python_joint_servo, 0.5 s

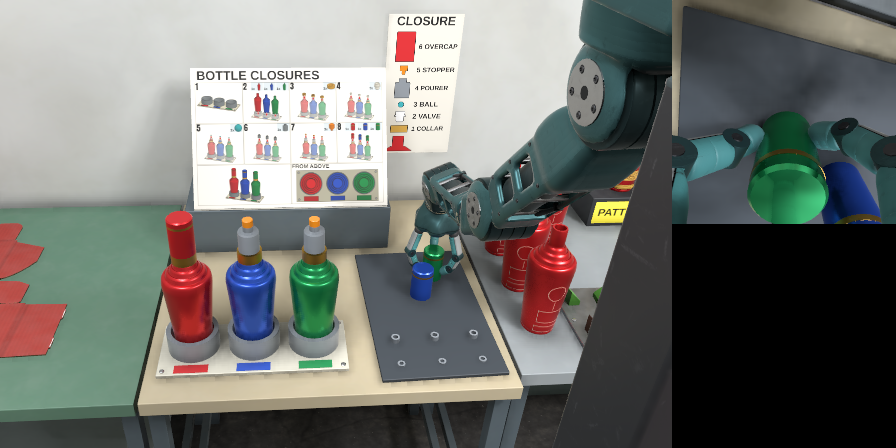R joints 2 34 42 -19 -40 -150, 614 -40 41, 0 0 -100, -93 36 0, 36, tips 0 -25 152, 24 14 152, -23 13 152. Torso joints 754. Base. Camera -422 391 839, 82 -18 -54, -19 -98 2
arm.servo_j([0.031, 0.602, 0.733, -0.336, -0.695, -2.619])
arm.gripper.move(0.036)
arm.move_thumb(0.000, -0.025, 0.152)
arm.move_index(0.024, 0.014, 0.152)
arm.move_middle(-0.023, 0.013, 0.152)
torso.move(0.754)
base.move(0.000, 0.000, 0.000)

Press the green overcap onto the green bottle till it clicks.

arm.servo_j([0.016, 0.532, 1.062, -0.263, -0.940, -2.726])
arm.gripper.move(0.020)
arm.move_thumb(0.000, 0.010, 0.130)
arm.move_index(-0.020, -0.012, 0.116)
arm.move_middle(0.020, -0.012, 0.116)
